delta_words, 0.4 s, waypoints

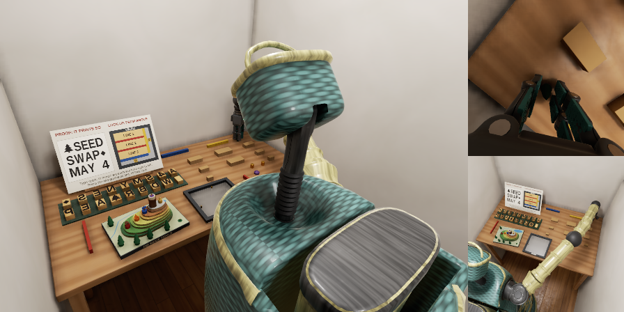R 61 707 1514, 0 100 0, -41 0 -91, 27. Base. Camera 740, 2 49 87, 100 -5 0

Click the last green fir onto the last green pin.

R left 1 up 1 close 27 B500500500
